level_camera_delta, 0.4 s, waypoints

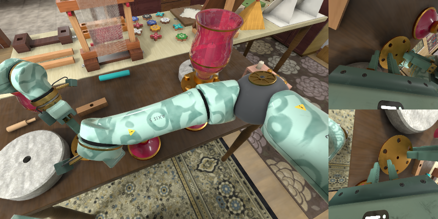R -187 456 187, -35 90 25, -72 -43 54, 23. L -271 453 248, 36 90 -25, 73 -43 -53, 24. Base. Camera 505, 0 80 60, 100 0 0

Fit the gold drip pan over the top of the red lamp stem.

R520431488501493502498 L526433478499493498498 B500500500
